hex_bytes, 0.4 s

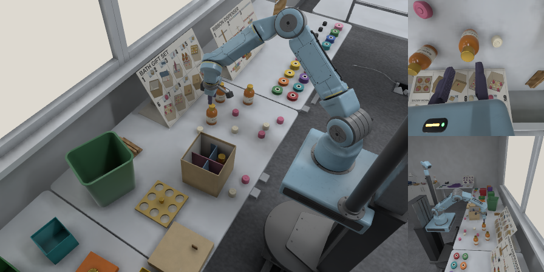R 34 942 1006, -1 100 0, -38 0 -93, 41. Base. Camera 1093, 0 76 65, 100 -1 0

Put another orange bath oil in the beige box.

8128009898008008006F6800800800
